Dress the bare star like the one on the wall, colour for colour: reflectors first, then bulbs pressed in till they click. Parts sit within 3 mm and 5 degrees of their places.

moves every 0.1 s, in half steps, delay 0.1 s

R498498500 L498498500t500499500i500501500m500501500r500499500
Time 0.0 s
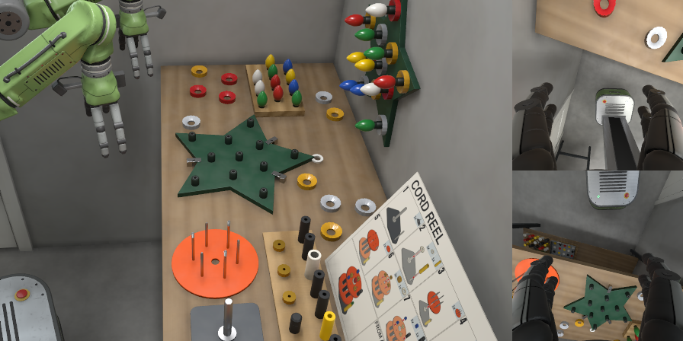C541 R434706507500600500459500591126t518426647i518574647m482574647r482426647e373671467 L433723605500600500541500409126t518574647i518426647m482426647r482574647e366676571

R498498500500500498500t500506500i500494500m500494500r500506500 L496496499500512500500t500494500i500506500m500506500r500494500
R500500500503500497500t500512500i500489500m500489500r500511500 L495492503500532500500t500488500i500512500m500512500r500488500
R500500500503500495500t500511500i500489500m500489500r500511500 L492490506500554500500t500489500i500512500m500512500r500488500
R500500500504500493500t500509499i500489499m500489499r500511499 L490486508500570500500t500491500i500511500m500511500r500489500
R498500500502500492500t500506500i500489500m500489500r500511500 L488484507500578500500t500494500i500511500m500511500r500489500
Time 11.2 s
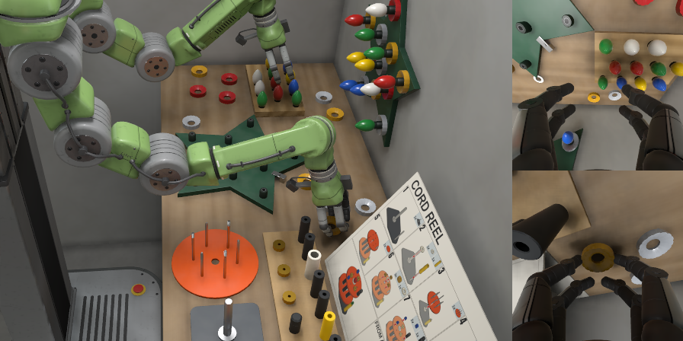C541 R565747486534594494518499598042t518472646i518530647m482513642r482487642e468700474 L533720598534594504487500599070t518543647i518457647m482457647r482543647e449702575

R438416537498492500500t500512497i500482495m500501500r500499500
R419436549500490502500t500513497i500480495m500498500r500502500
R407462556500490502500m500497499r500503499
R402480559500490502500
R400500559500490502500i500481495
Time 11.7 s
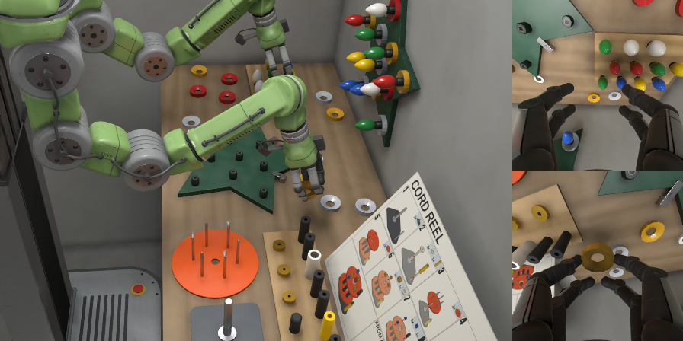C541 R549731496535594496511500599042t518472647i518530647m482513643r482487643e458700476 L532720598534594504487500599070t518543647i518457647m482457647r482543647e449702575

R404514560500490502500
R416540550500492502500
R434560538500492502500
R462560520
R486544507502498500500t500509498i500486497m500505502r500495502
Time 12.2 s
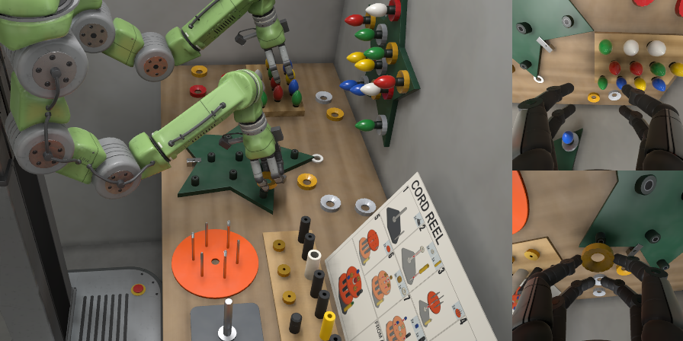C541 R526739510534594498503501600042t518472647i518530647m482512642r482488642e443706475 L532720598534594504487500599070t518543647i518457647m482457647r482543647e449702575

R498524501t500508498i500488497m500507502r500493502
R498512500t500506499i500491498m500509503r500491503
hold
hold
Rt500507498r500499500
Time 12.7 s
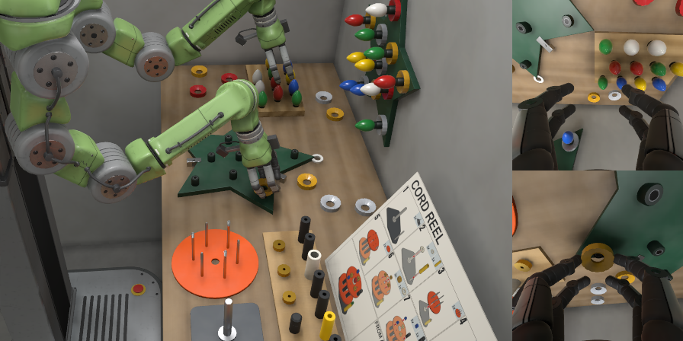C541 R525744511534594499503500600043t518471647i518530647m482520645r482480645e440708474 L532720598534594504487500599070t518543647i518457647m482457647r482543647e449702575

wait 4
R499498498
hold
hold
hold
R500502500
R501506502
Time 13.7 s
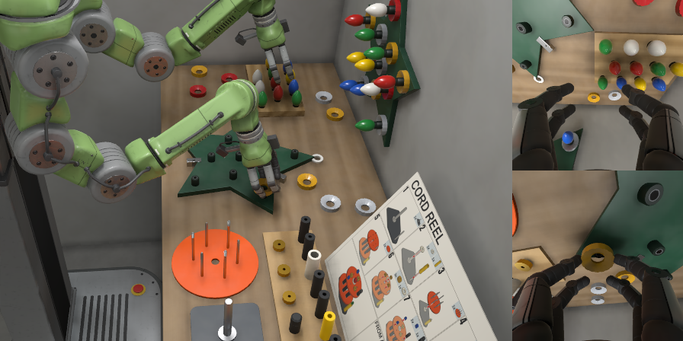C541 R525744511534594499503500600043t518471647i518530647m482521645r482480645e440708474 L532720598534594504487500599070t518543647i518457647m482457647r482543647e449702575

R500514502
R498522501
R496526499
R499522498
R499514498
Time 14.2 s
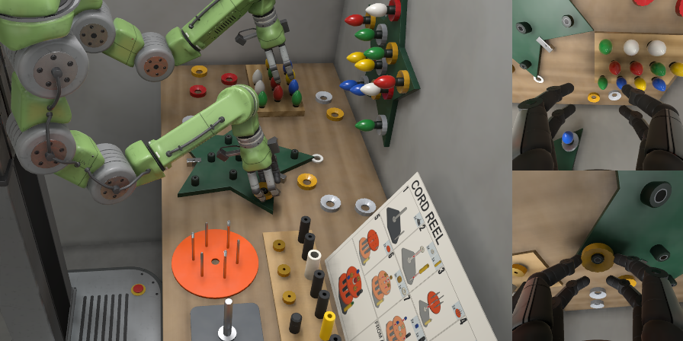C541 R526748511534594499503500600043t518471647i518530647m482521645r482480645e440709474 L532720598534594504487500599070t518543647i518457647m482457647r482543647e449702575

hold
hold
hold
R498500500t500503499i500495499
Rt500499500i500499500
Ri500501500m500501500r500499500
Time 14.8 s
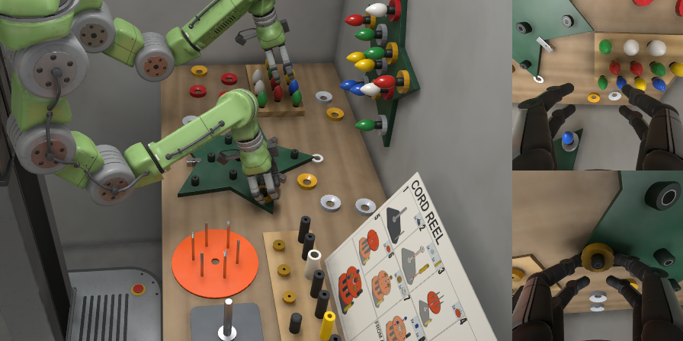C541 R526750511534594499503500600044t518471647i518530647m482521645r482480645e440709474 L532720598534594504487500599070t518543647i518457647m482457647r482543647e449702575

Rt500499500i500502500m500502500r500498500
Rt500498500i500503500m500503500r500497500
R502496499t500497500i500503500m500504500r500496500
R523490497t500492500i500510500m500513501r500487501
R550484495t500488500i500514500m500518501r500481501
R579482494t500491500i500510500m500516501
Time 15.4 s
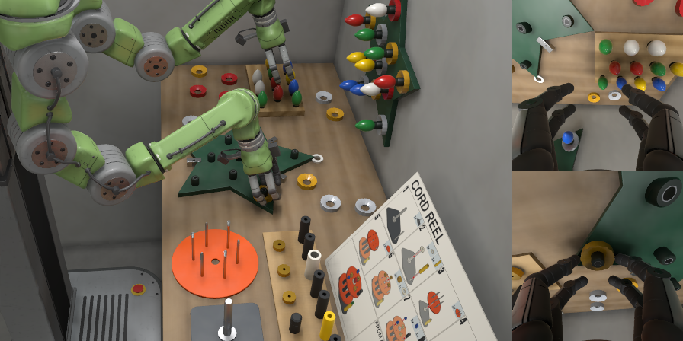C541 R527750511534594499503500600053t518466647i518535647m482526646r482474645e441709474 L532720598534594504487500599070t518543647i518457647m482457647r482543647e449702575

R598482492i500504500
R607484492m500505500r500495500
R607486490i500499500
R605486491
R605484491
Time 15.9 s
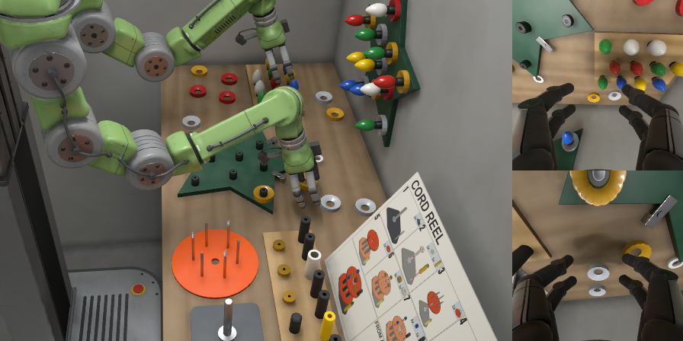C541 R549747510534594499503500600071t518457647i518544647m482542646r482458646e461702480 L533720598534594504487500599070t518543647i518457647m482457647r482543647e449702575

R607484492
R607486492
R603490491
R592496493
R559508495
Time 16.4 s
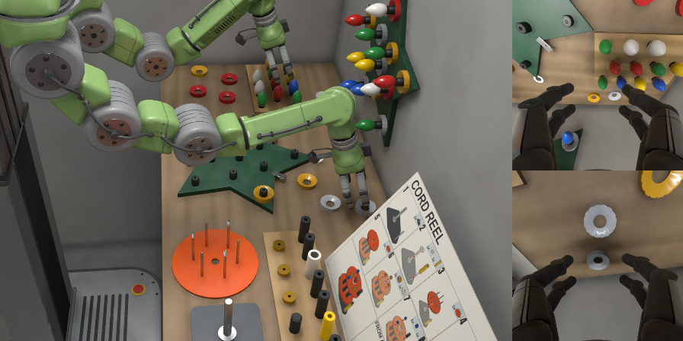C541 R580743508533594499503500600071t518457647i518544647m482543646r482457646e485686484 L532720598534594504487500599070t518543647i518457647m482457647r482543647e449702575

R523518497
R500518498
hold
hold
R498500500
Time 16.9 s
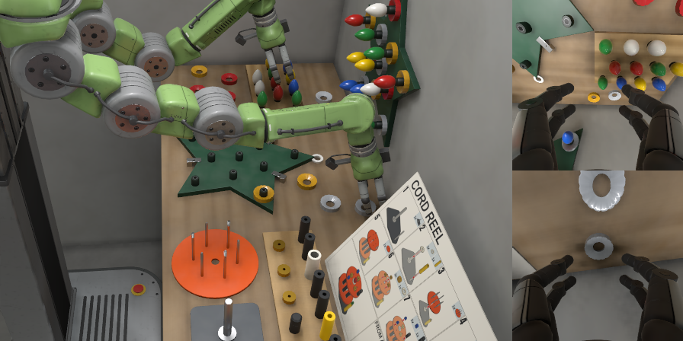C541 R588746507534594499503500600071t518457647i518544647m482543646r482457646e493679485 L532720598534594504487500599070t518543647i518457647m482457647r482543647e449702575

hold
hold
hold
hold
R495496497
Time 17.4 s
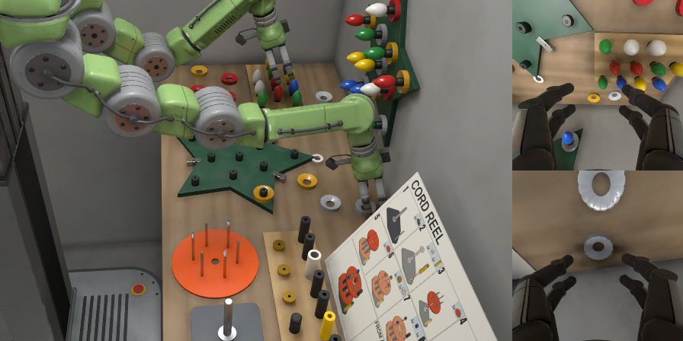C541 R588747507534594499503500600071t518457647i518544647m482543646r482457646e493678485 L532720598534594504487500599070t518543647i518457647m482457647r482543647e449702575

R493496496
hold
hold
hold
R498518501t500506500i500495500m500494500r500506501
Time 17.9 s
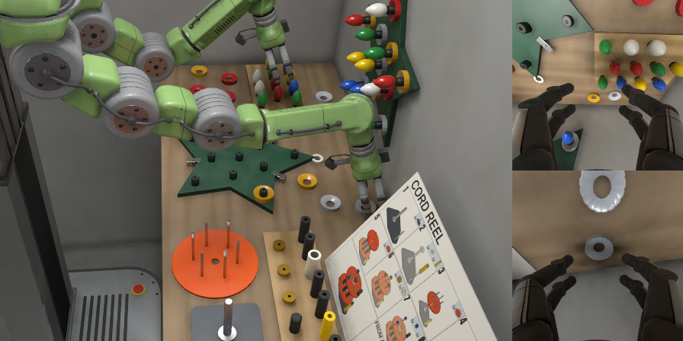C541 R588746507534594499503500600071t518457647i518544647m482543646r482457646e492679485 L532720598534594504487500599070t518543647i518457647m482457647r482543647e449702575

R496538501t500511500i500489500m500489500r500512501
R494540501t500512500i500488500m500488500r500512500
R496526499t500512500i500488500m500488500r500512500
Rt500502500i500498500m500498500r500503500
R496502499t500506498i500492498m500492498r500508498
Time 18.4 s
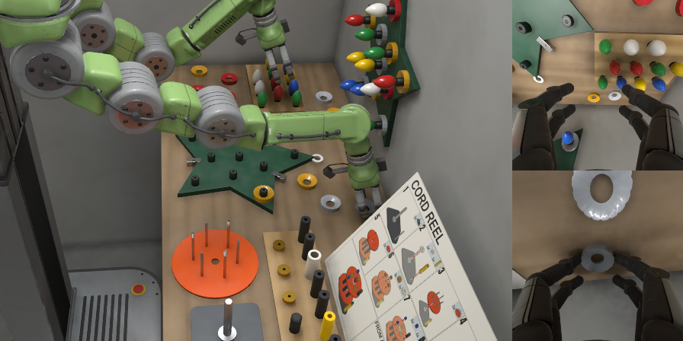C541 R588754507534594499503500600045t518471647i518531647m482530647r482470647e494678486 L532720598534594504487500599070t518543647i518457647m482457647r482543647e449702575

Rt500509498i500486497m500488497r500513497
Rt500512497i500482496m500484496r500516496
hold
R494494499t500514497i500481496m500491498r500509498
R485476503i500481495
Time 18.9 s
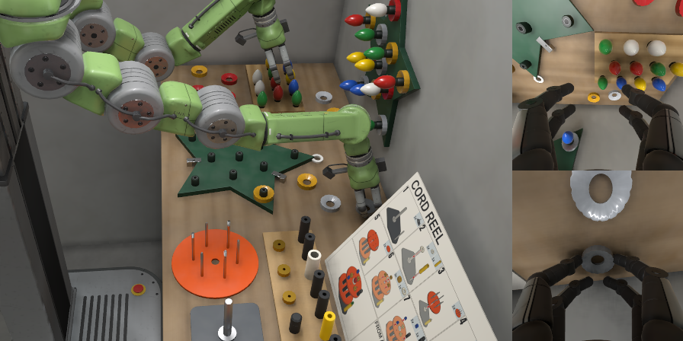C541 R588754508534594499503500600042t518472646i518529646m482515643r482486643e494678486 L532720598534594504487500599070t518543647i518457647m482457647r482543647e449702575

R469454511500498500500
R441450525500496500500t500513497i500482495m500499500r500501500
R413458539500494500500t500510498i500485497m500504502r500496502
R397472548500494500500t500508498i500489498m500507503r500493502
R394482549500494500500t500506498i500491498m500509502r500491502
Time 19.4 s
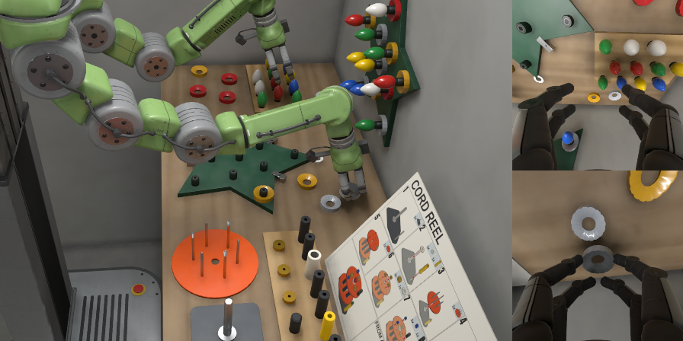C541 R574745514534594500500500600042t518472647i518530647m482513643r482488643e482689486 L532720598534594504487500599070t518543647i518457647m482457647r482543647e449702575

R394490549500494500500t500505499i500492499m500508502r500492502
R394492549500494502500i500493499r500494502
R394492549500494502500t500508498i500488498m500499500r500501500
R394492549500494502500t500512496i500482495m500492497r500508497e436516502 Le502502500
R394492549500494500500t500514496i500480494m500489496r500511496
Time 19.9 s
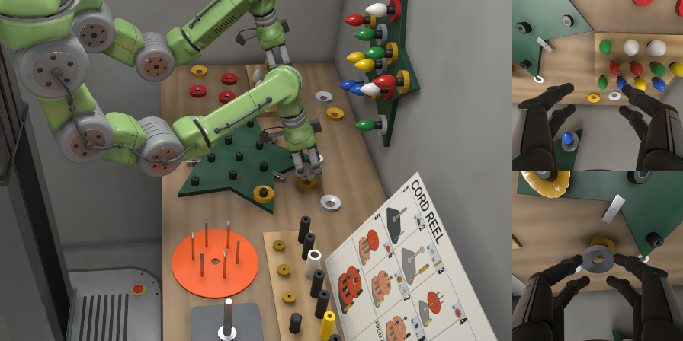C541 R548742526535594502495500600042t518472647i518530647m482520645r482480645e463700486 L532720598534594504487500599070t518543647i518457647m482457647r482543647e449702575

R394492549500494500500t500515496i500479494m500490497r500510497
R392494549500494502500t500514496r500505498
R394494549500494502500t500512497i500482496m500500501r500500501
R399496546500494502500t500510498i500485497m500505502r500495502
R408500542500494502500t500508499i500488498m500508503r500492503
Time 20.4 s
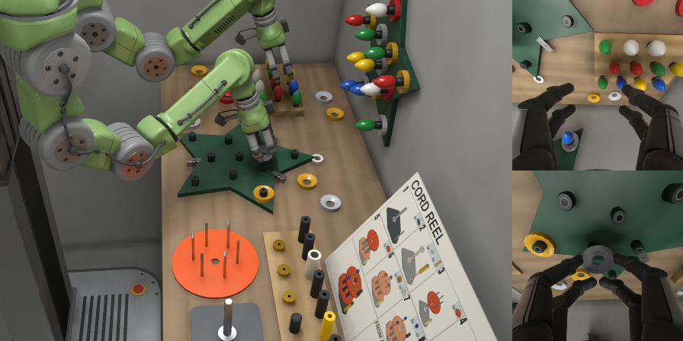C541 R523740538535594504490500600041t518473647i518530647m482510642r482491642e447704485 L532720598534594504487500599070t518543647i518457647m482457647r482543647e449702575

R436512528t500506499i500490498m500509503r500492503
R468520513500498500500i500491498m500507502r500493502
R491518504t500505498i500492498m500506501r500495501
R496510499t500505499i500493499r500496501
hold
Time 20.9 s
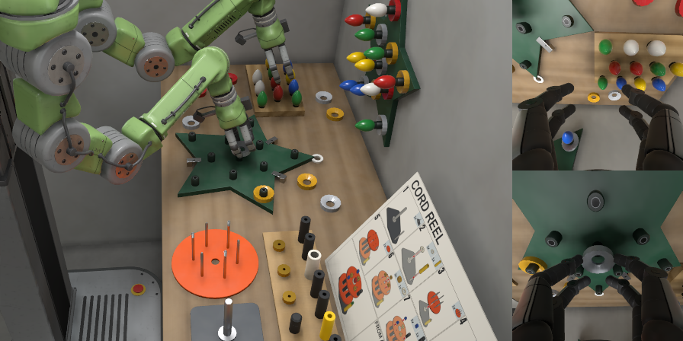C541 R510744545534594504487500599042t518472647i518530647m482521645r482480645e441706485 L532720598534594504487500599070t518543647i518457647m482457647r482543647e450702575

R499500498t500506499i500490498m500499500r500501500
Rt500508498i500488497m500497499r500503499
hold
L499498498
Rt500507498i500489498
hold
Ri500490498
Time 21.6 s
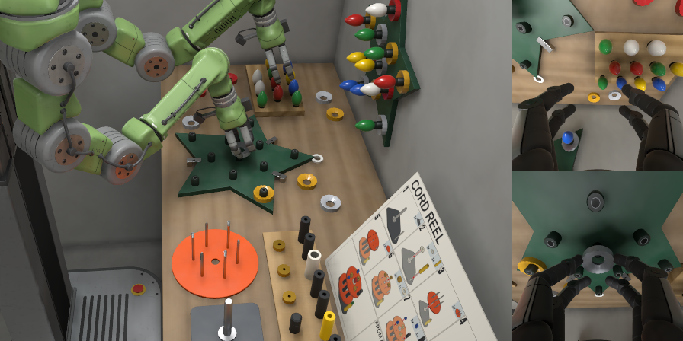C541 R510744545534594504487500599042t518472647i518530647m482519645r482482645e441706484 L532720598534594504487500599070t518543647i518457647m482457647r482543647e450702575

hold
R500500498i500489497
Rm500499500
Rt500508498i500488497
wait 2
R495500497
R491500496
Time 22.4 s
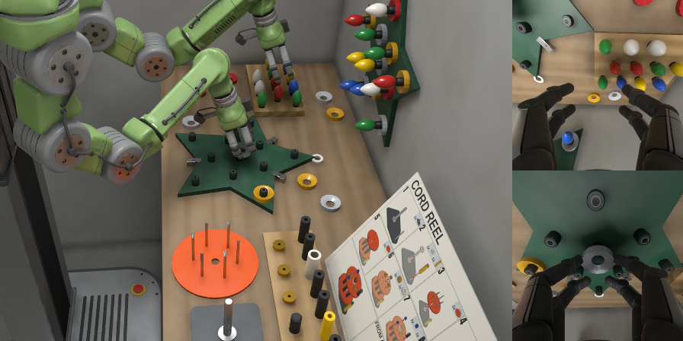C541 R510744545534594504487500599042t518472647i518530647m482518645r482482645e441706485 L532720598534594504487500599070t518543647i518457647m482457647r482543647e450702575

R493502496
R497504497
R499512498
R499520498
R498524500
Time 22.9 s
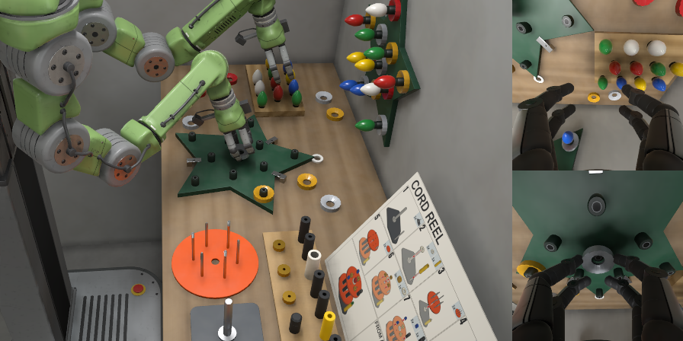C541 R509745544534594504487500599042t518472647i518530647m482518645r482482645e440706484 L532720598534594504487500599070t518543647i518457647m482457647r482543647e450702575

R496524499
R499514498
hold
hold
hold
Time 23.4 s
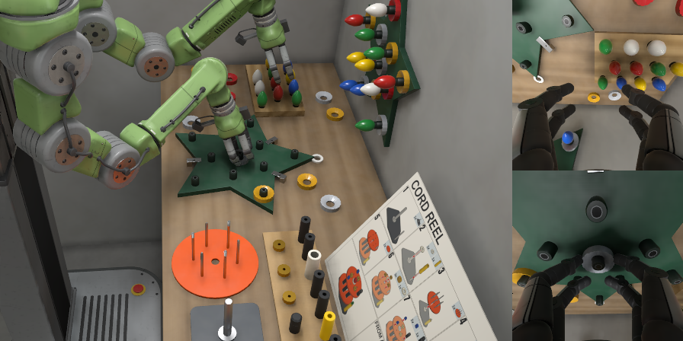C541 R509750544534594504487500599042t518472647i518530647m482518645r482482645e440708483 L532720598534594504487500599070t518543647i518457647m482457647r482543647e450702575

R499500498t500504499i500494499
Rt500501500i500500501
Rt500499500i500501500m500501500r500499500
Rt500498500i500501500m500502500r500498500
Rt500497500i500502499m500503500r500497500
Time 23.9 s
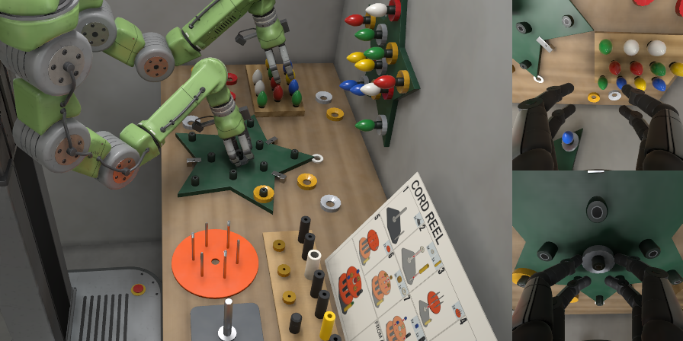C541 R509750544534594504487500599045t518471647i518532647m482519645r482481645e440708483 L532720598534594504487500599070t518543647i518457647m482457647r482543647e450702575

R500494498t500497500i500502500m500504500r500496500
R510478492t500493500i500508500m500513501r500486501
R524460483500502500500t500488500i500512500m500519502r500481502
R550460469500504500500i500512499m500519501r500481501
R574468454500506500500i500506500m500513501
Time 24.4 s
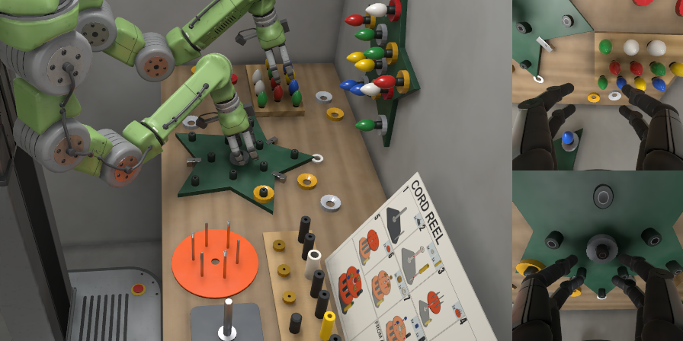C541 R512746543534594504487500599059t518464647i518538647m482530646r482470646e441707484 L532720598534594504487500599070t518543647i518457647m482457647r482543647e450702575

R586482446500508500500i500501500
R589490445500508500500i500498500
R589496443500508500500
R587498442500506498500
R587498444500506498500
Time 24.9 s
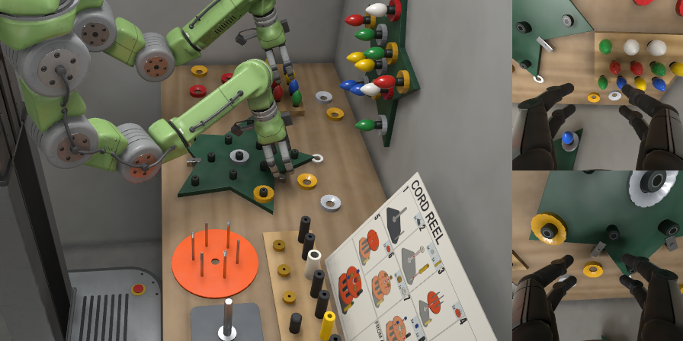C541 R533742530533594502494500600070t518457647i518543647m482543647r482458646e452703485 L533720598534594504487500599070t518543647i518457647m482457647r482543647e450702575

R587498444500508498500
R589496445500508498500
R589498445499508498500
R584502448500506500500
R574506454500506500500
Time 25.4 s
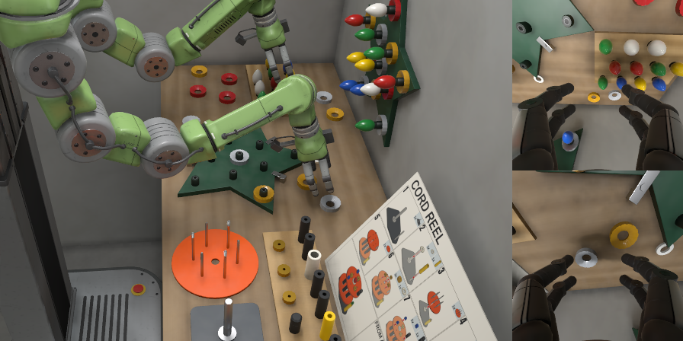C541 R559742515534594500500500600070t518457647i518543647m482543647r482458646e466698484 L532720598534594504487500599070t518543647i518457647m482457647r482543647e449703575

R546514470
R517522488
R500518498
R496506499
hold
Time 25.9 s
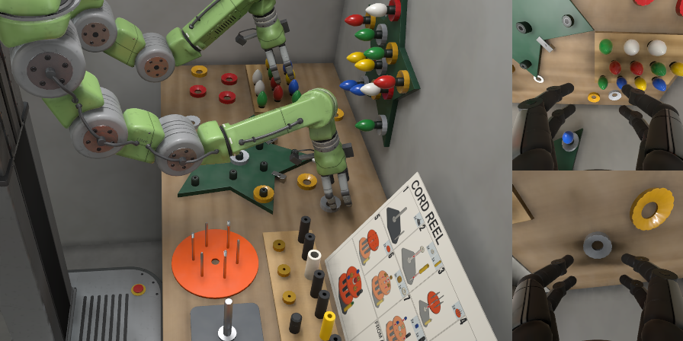C541 R567746509534594499503500600070t518457647i518543647m482543647r482458646e474695483 L532720598534594504487500599070t518543647i518457647m482457647r482543647e449703575

hold
hold
R498520500t500502499i500497500m500497500r500503500
R496540499t500508499i500492500m500492500r500509500
R494542499t500512500i500488500m500488500r500512500
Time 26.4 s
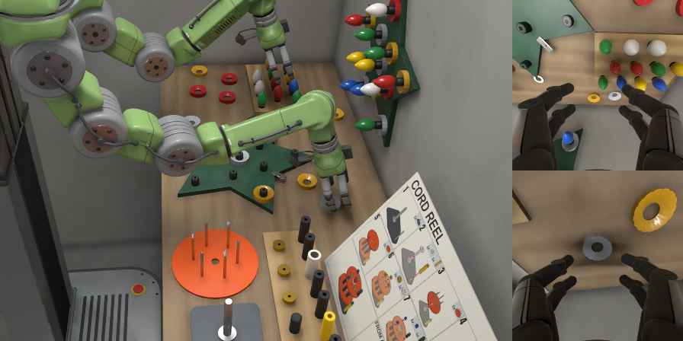C541 R567747509534594499502500600069t518458647i518543647m482542647r482458646e474695483 L532720598534594504487500599070t518543647i518457647m482457647r482543647e449703575

R496526499t500512500i500488500m500488500r500512500
R496512499t500511500i500488500m500489500r500511500
Rt500504499i500494499m500494499r500506499
Rt500507498i500488497m500489497r500510497
R499500498t500511497i500482495m500485495r500514496
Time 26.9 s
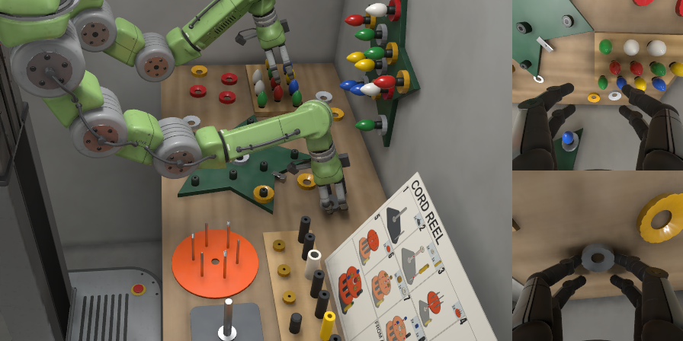C541 R567754510534594499503500600044t518470647i518531647m482527646r482474646e473697483 L532720598534594504487500599070t518543647i518457647m482457647r482543647e449703575

hold
R499494498t500514497i500481496m500490498r500510498
R490472500
R477448501t500510498i500486497m500503502r500498501
R448438504t500508498i500487497m500506502r500494502
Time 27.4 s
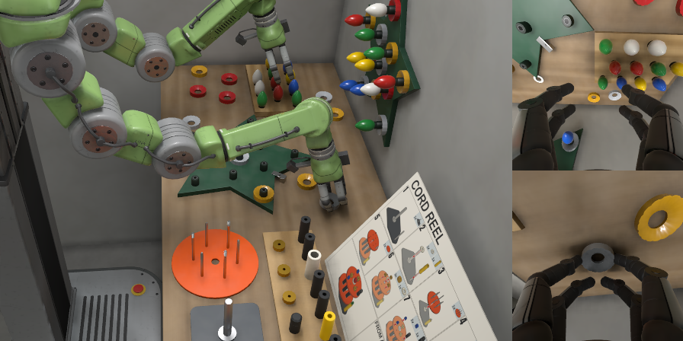C541 R566751510534594499502500600042t518472646i518530647m482511642r482488642e472697483 L533720598534594504487500599070t518543647i518457647m482457647r482543647e449703575

R416446509t500509498i500485496m500504501r500496501
R394464512t500511498i500484496m500500499r500501500
R386480513t500512497i500482495m500496499r500504499
R384490512t500513496i500481494m500495498r500505498
R384496512i500481495
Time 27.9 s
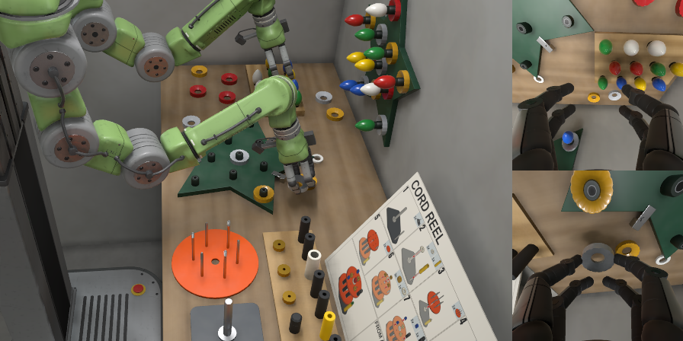C541 R543741512535594500502500600042t518471647i518530647m482514643r482486643e457703480 L532720598534594504487500599070t518543647i518457647m482457647r482543647e449702575

R384498512r500502499
R382498512
R382498514
R382498514
R382500512
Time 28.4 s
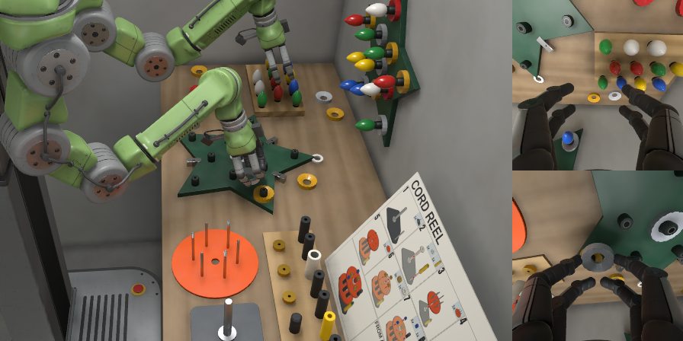C541 R514740516535594499502500600042t518471646i518530647m482511642r482489642e436708473 L532720598534594504487500599070t518543647i518457647m482457647r482543647e450702575

R384500512
R388502513
R397506511
R429516506
R465524502
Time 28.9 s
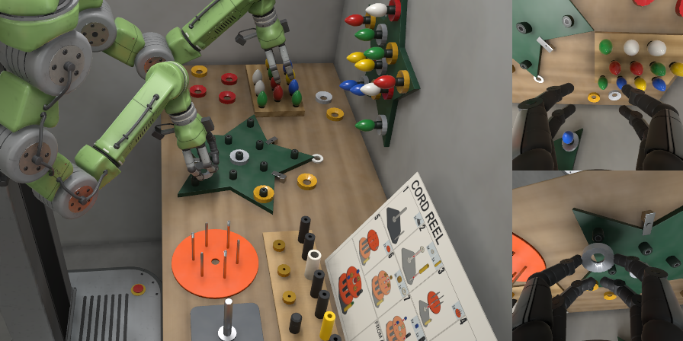C541 R488740518535594499502500600042t518471646i518530647m482511642r482489642e423708462 L532720598534594504487500599070t518543647i518457647m482457647r482543647e450702575

R489520502t500511497i500484496m500503501r500497501
R498510501t500507499i500489498m500508503r500492503
R498504500t500506499i500491498m500509503r500491503
hold
hold
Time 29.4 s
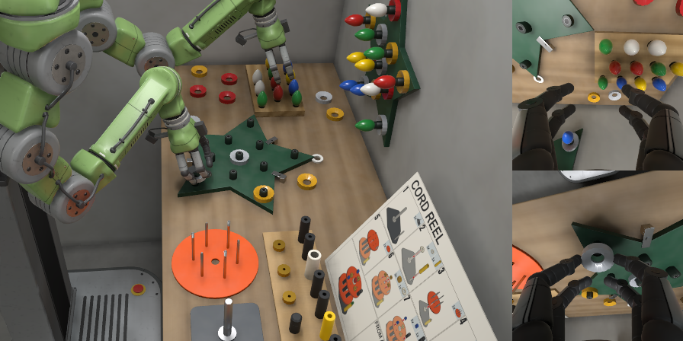C541 R484744519534594499503500600043t518471647i518530647m482518644r482482644e421709459 L533720598534594504487500599070t518543647i518457647m482457647r482543647e450702575

Rr500499500
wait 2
R496502499
R496508499
R496516499
R496522499
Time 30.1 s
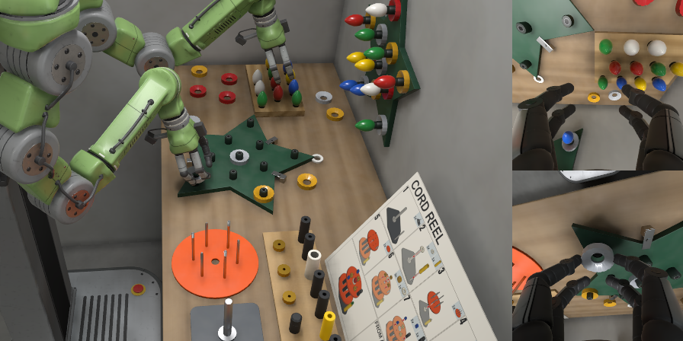C541 R484745519534594499502500600043t518471647i518530647m482520645r482480645e421709459 L532720598534594504487500599070t518543647i518457647m482457647r482543647e450702575

R496524499
R498522500
R499514498
hold
hold
